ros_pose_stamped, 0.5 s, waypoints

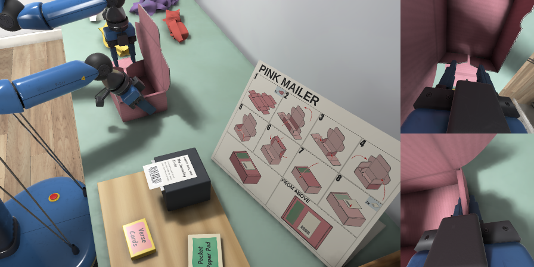R 525 -102 26, 56 4 -83, 7 -100 0, 13. L 496 114 86, 0 1 -100, -100 -7 0, 50. Base. Camera 379 -968 713, 25 69 -68, 94 -35 0
right_pose: {position: {x: 0.5252, y: -0.1016, z: 0.0261}, orientation: {x: -0.955, y: -0.035, z: -0.294, w: 0.011}}
right_gripper: {position: 0.0132}
left_pose: {position: {x: 0.4959, y: 0.1140, z: 0.0859}, orientation: {x: -0.732, y: 0.681, z: 0.001, w: 0.003}}
left_gripper: {position: 0.0500}
base: {forward: 0.0000, left: 0.0000, turn_left: 0.000}

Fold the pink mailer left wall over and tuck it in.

right_pose: {position: {x: 0.5257, y: -0.1013, z: 0.0254}, orientation: {x: -0.952, y: -0.034, z: -0.302, w: 0.012}}
right_gripper: {position: 0.0038}
left_pose: {position: {x: 0.4917, y: 0.1592, z: 0.1034}, orientation: {x: -0.889, y: 0.458, z: -0.002, w: 0.005}}
left_gripper: {position: 0.0000}
base: {forward: 0.0000, left: -0.0001, turn_left: 0.000}
